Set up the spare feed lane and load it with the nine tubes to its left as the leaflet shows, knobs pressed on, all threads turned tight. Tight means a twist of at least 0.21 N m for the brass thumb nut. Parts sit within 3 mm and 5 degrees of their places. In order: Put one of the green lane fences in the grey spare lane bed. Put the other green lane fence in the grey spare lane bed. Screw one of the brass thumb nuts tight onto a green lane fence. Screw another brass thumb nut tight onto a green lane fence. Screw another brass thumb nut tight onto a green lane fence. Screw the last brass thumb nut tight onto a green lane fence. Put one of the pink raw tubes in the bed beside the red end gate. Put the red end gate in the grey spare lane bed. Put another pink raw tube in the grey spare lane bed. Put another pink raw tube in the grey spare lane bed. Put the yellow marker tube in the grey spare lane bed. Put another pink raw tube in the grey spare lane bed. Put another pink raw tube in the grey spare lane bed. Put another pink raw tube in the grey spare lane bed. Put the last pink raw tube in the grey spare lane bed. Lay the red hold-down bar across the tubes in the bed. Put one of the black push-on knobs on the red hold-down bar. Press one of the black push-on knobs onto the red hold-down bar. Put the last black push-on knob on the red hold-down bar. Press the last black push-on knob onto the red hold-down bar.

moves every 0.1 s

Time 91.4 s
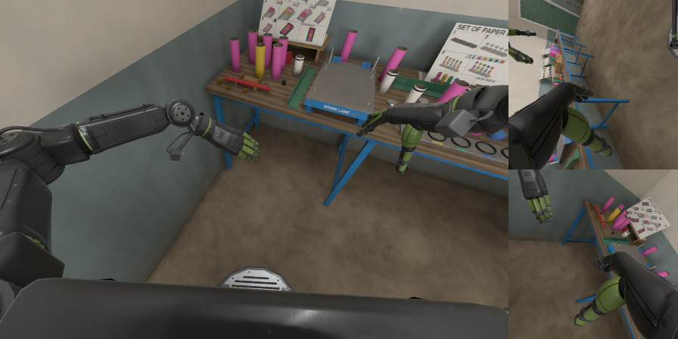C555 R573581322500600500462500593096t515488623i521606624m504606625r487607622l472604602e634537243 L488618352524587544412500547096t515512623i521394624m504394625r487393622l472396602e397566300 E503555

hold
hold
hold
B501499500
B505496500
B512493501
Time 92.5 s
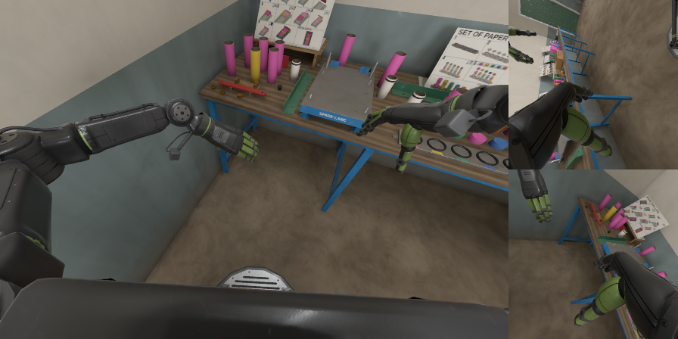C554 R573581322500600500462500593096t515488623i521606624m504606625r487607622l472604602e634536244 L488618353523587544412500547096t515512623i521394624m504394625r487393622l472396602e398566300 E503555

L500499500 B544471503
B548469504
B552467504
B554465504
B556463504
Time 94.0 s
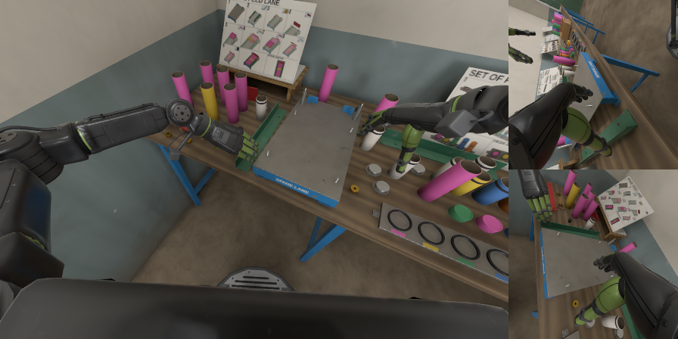C555 R573581321500600500462500593096t515488623i521606624m504606625r487607622l472604602e635537245 L487618352523587544412500547096t515512623i521394624m504394625r487393622l472396602e399565302 E503555

B542473503
B537476503
B532479503
B527483502
B521487501
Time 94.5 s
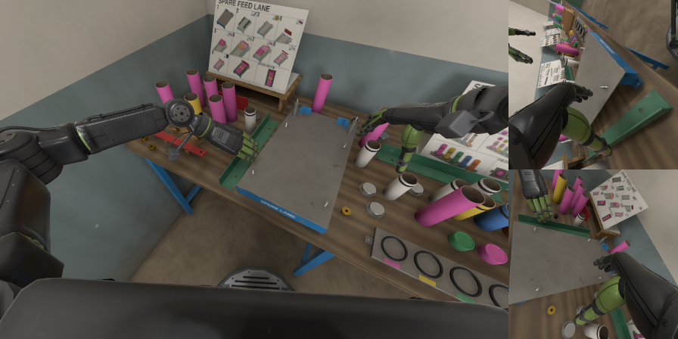C555 R573581321500600500462500592096t515488623i521606624m504606625r487607622l472604602e633537242 L487618352523587544412500547096t515512623i521394624m504394625r487393622l472396602e396565299 E503555

B516490501
B510494501
hold
hold
hold
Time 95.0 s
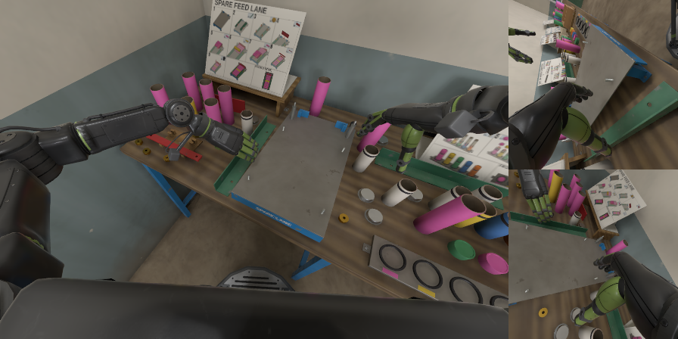C555 R573581321500600499462500592096t515488623i521606624m504606625r487607622l472604602e633537242 L487618352523587544412500547096t515512623i521394624m504394625r487393622l472396602e396565299 E503555

hold
Li501500500r500511501l500502501
Li502500500m501500500r500542494l502524507
Li502500500m502500500r502563467l506554496
Lr503549448l507560468
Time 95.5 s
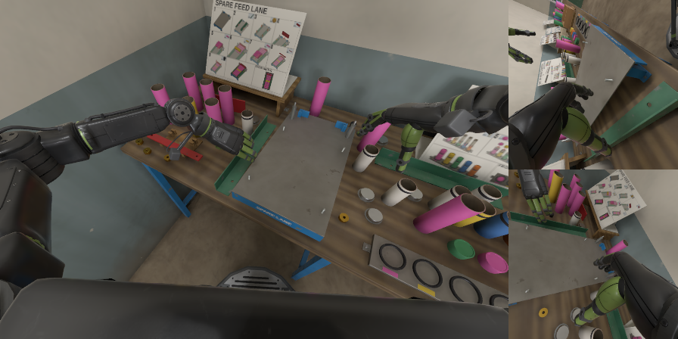C555 R573581322500600499462500593096t515488623i521606624m504606625r487607622l472604602e634536243 L488618352523587544412500547096t515512623i523395624m505394625r488440612l475426609e397566300 E503555

Ll504536455
Ll501509466
Lr500500496l500499488
Lt500499500i500501500m500501500r500499495l501499494
L501498508t500488501i500515501m500512500
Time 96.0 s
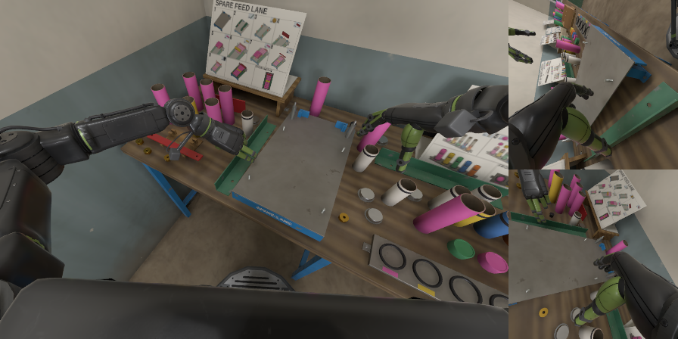C555 R573581322500600500462500593096t515488623i521606624m504606625r487607622l472604602e634537243 L488618353523587544412500547096t515512623i523395624m506394625r490461569l479461562e397565300 E503555

L502497520500501500500
L503497533t500486501i501512500m500512500
L504498544t500488500i501511500m500512500
L505505547t500487500i500512500m500512500
L506516544501500499500t500487500i500512500m500512500e541508519
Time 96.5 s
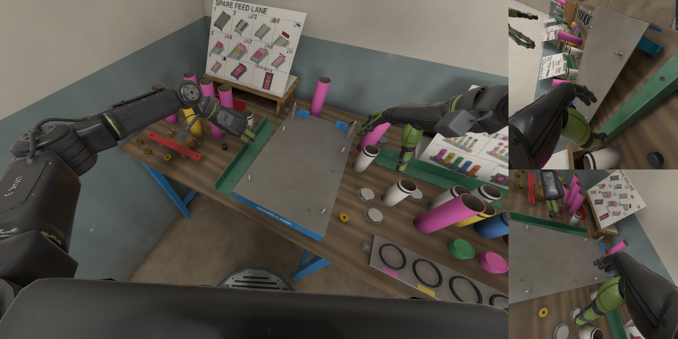C555 R573581322500600500462500593096t515488623i521606624m504606625r487607622l472604602e634536243 L490618372524587543412500548060t515491624i524418625m506415625r490460566l479461559e411568308 E503555

L505524530t500489500i500512500m500512500
L502525514t500490500i500505500m500511500
L499518502t500498500i500504500m500505500
L498508499t500498500i500502500m500503500
Lt500498500
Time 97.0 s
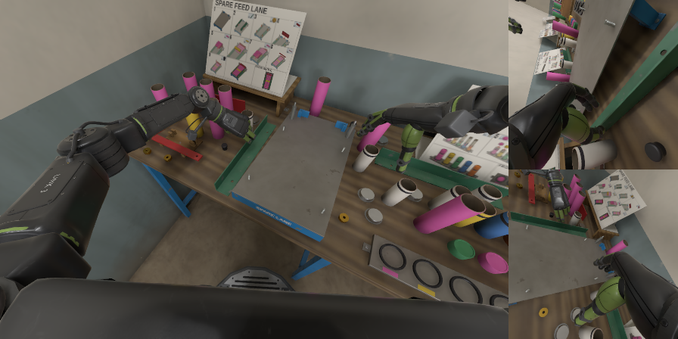C555 R573581321500600500462500593096t515488623i521606624m504606625r487607622l472604602e633537243 L491628380525586544412501548037t515480625i524428625m506428625r490460566l479461559e421573311 E503555

Lt501489498i499506499m500506498r500499498l500500498
Lt500495499i500503499m500503499r500500499l499500500
Lt500501500i500499500m501499500r500500501l500500501
hold
L499498499m500498501
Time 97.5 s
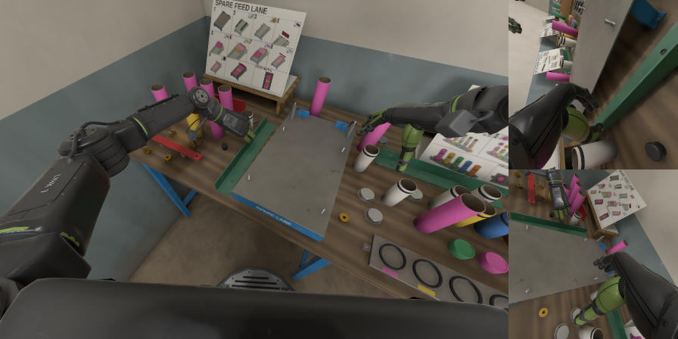C555 R573581321500600500462500593096t515488623i521606624m504606625r487607622l472604602e634537243 L491629380524586544412501548030t515476624i524431625m507430625r490460566l479461560e421573311 E503555

L499498499
hold
hold
L500508498t500495500i500504500m500505500
L500517498
L499523498i500504500m500505500
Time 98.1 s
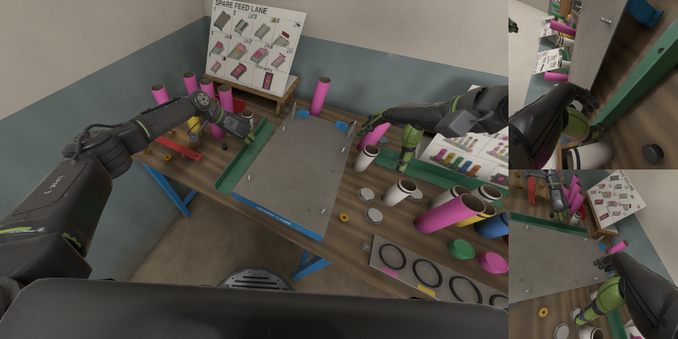C555 R573581321500600500462500593096t515488623i521606624m504606625r487607622l472604602e634537243 L492631380524586544412501548027t515474624i524432625m506432625r490460566l479461560e422575310 E503555

L498522498t500496500i500504500m500505500
L499521498i500504500m500505500
L499518498t500497500i500505500m500505500
L499511498t500497500i500505500m500505500
Lt500496500i500505500m500505500
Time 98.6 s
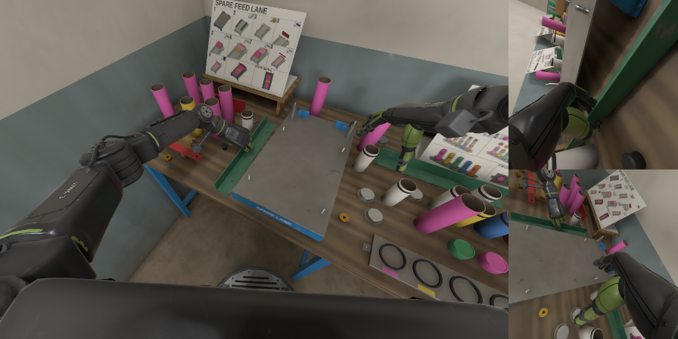C555 R573581321500600500462500593096t515488623i521606624m504606625r487607622l472604602e634537243 L491643380524586544412501547013t516468624i524440625m506441626r490460566l479461560e426581309 E503555

Lt499496500i500505500m500506500
Lt499496500i500505500m500506500
Lt500496500i500505500m500503500
Lt500496500i500505500m500500499
Lt500496500i500503500
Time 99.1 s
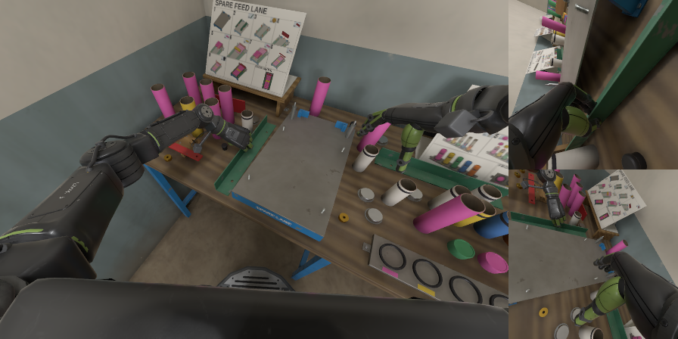C555 R573581321500600500462500592096t515488623i521606624m504606625r487607622l472604602e633537243 L492643380524586544412501548002t515463624i524446626m506446626r490460566l479461560e426581309 E503555

Lt501493498i499505498m500506498r500500499l500500499
L499499499t502479491i496512494m499514494r500500497l500500498
Lt505467482i495519490m498519489l501500497
Lt505464479i495520490m498519488r500500497
Lt506464479m498519488r500500497l501499497
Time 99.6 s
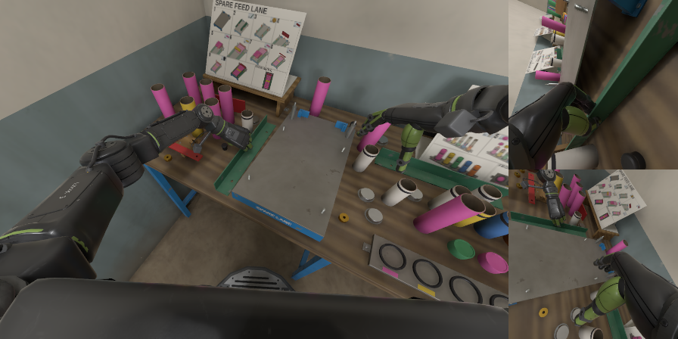C555 R573581321500600500462500593096t515488623i521606624m504606625r487607622l472604602e634536243 L492643380524586544412501547000t515461624i522448625m507448625r490460564l479461557e426581309 E503555

Lm498519489r500500497
Lt505464480r500500497l500500498
Lr500503497l500500498
hold
hold
